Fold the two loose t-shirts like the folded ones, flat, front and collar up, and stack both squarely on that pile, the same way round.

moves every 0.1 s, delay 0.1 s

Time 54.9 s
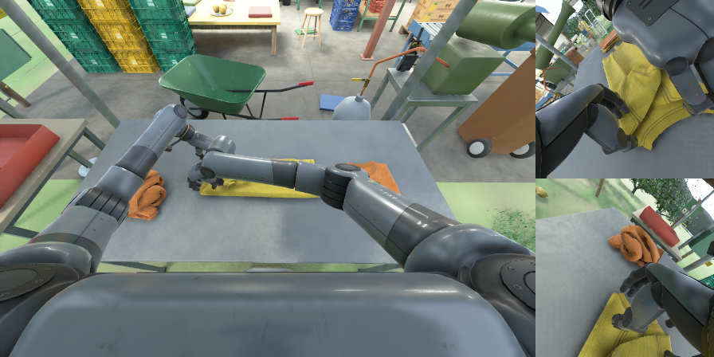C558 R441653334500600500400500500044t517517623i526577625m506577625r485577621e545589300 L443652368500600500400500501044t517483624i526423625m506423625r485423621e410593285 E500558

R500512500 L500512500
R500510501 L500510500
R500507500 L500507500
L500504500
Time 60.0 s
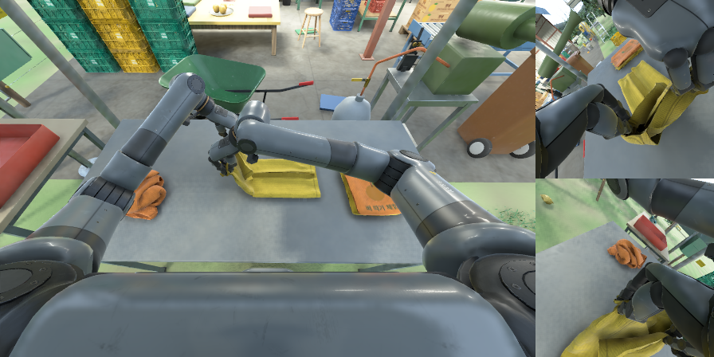C558 R469622333500600500400500500000t514537624i524551625m506552625r487548621e575582303 L470622368500600500400500501000t516460625i524446626m506447626r487453621e413589290 E500558

R526490499 L525490500
R525492500 L525492500
R525493500 L524493499
R524494500 L523494500
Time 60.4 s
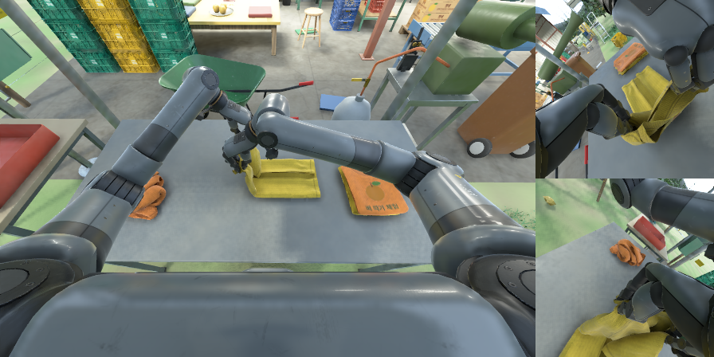C558 R481618333500600500400500500000t514537624i524551625m506552625r487548621e585580300 L481618368500600500400500501000t516460625i524446626m506447626r487453621e417588294 E500558

R523496500 L522496500
R521497500 L520498500
R519498500e516493493 L518499500
R512499500 L512499500
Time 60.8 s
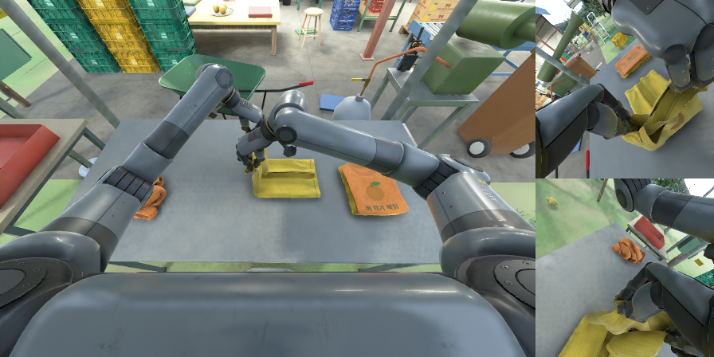C558 R490616333500600500400500500000t514537624i524550625m506552625r487548621e593578296 L490616368500600500400500501000t516460625i524446626m506447626r487453621e422588297 E500558

hold
R500500499
hold
R500500500
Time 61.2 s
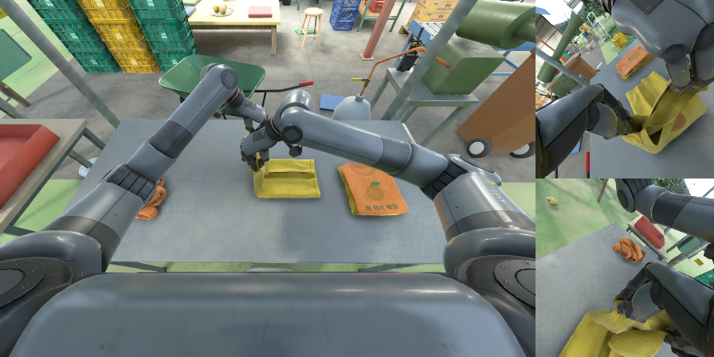C558 R492616333500600500400500500000t514537624i524550625m506552625r487548621e596577295 L493616368500600500400500501000t516460625i524446626m506447626r487453621e424588298 E500558

hold
hold
hold
hold
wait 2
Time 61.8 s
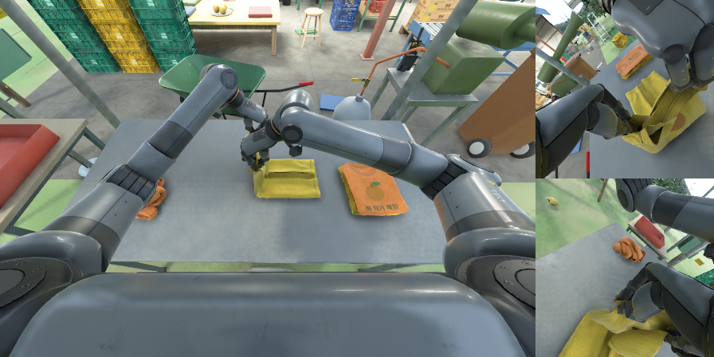C558 R492616333500600500400500500000t514537624i524550625m506552625r487548621e596577295 L492616368500600500400500501000t516460625i524446626m506447626r487453621e424588297 E500558

hold
R507500500 L507500499
R515501499500500501500 L514501500
R520502499 L519502500
R522502499500500502500 L520502500
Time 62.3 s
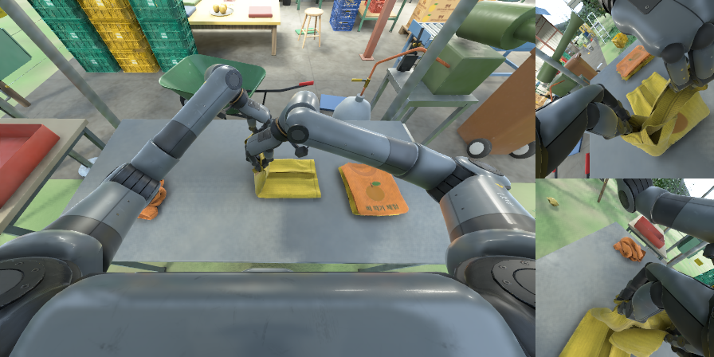C558 R497616333499600500400499500000t514537624i524551625m506552625r487548621e599577293 L497617368500600500400500501000t516460625i524446626m506447626r487453621e426588298 E500558

R522503499 L520503500
R523505499500500501500 L521504500
R523505500500499502500 L521506500
R524506499500499502500 L522507500
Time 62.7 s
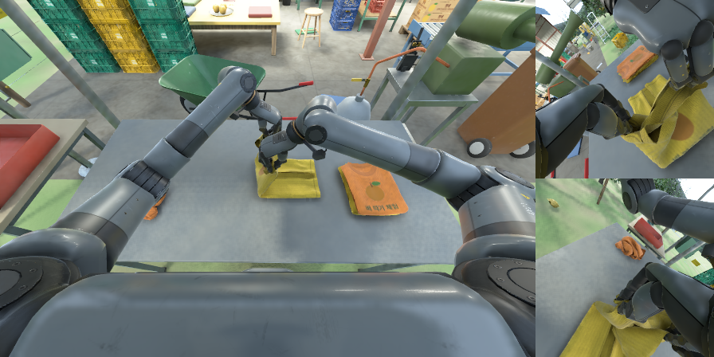C558 R506618333496600500400496500000t514537624i524551625m506552625r487548621e606576287 L506618368500600500400500501000t516460625i524446626m506447626r487453621e431588300 E500558

R525508499500500503500 L523508500500499501500
R525511499500500505500 L523510500501499502500
R525514499500500506500 L523513500501500502500
R525516499499500506500 L522515500500500502500
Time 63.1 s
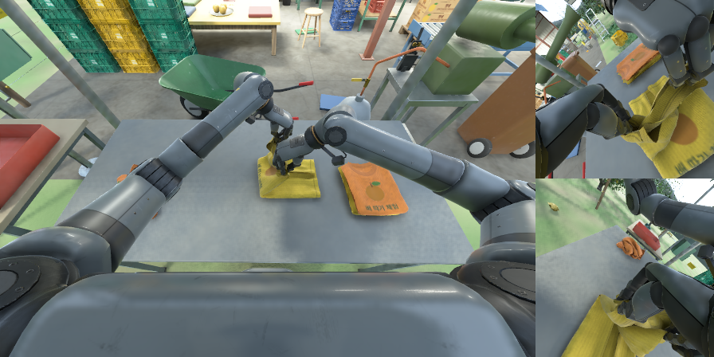C558 R517622332490599500401490500000t514537624i524551625m506553625r487548621e613575279 L515623368498600500400498500000t516460625i524446626m506447626r487453621e438587302 E500558

R524518499499500505500 L521517500500500503500
R522520500500500505500 L520518500500500503500
R519520500500500506500 L518518501501500503500
R518520499500500506500 L516519500501500502500
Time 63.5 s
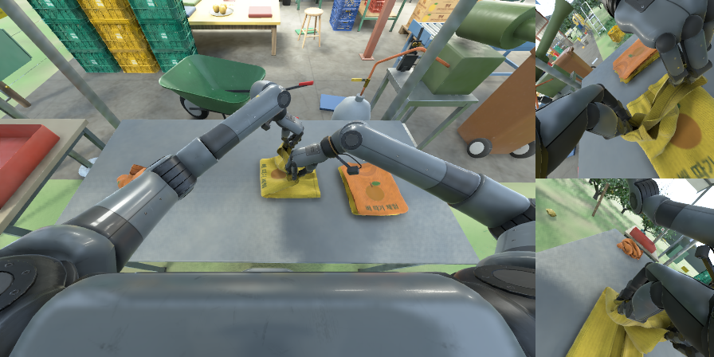C558 R527630332481598500402481500000t514537623i524551625m506553625r487548621e617576270 L524630368493600500400493500000t516460625i524446626m506447626r487453621e446586303 E500558

R516520499500500506500 L514519500500500503500
R515521499500500505500 L513519500500500503500
R513522499500500505500 L512519500500500503500
R512522499500500505500 L511520500501500503500
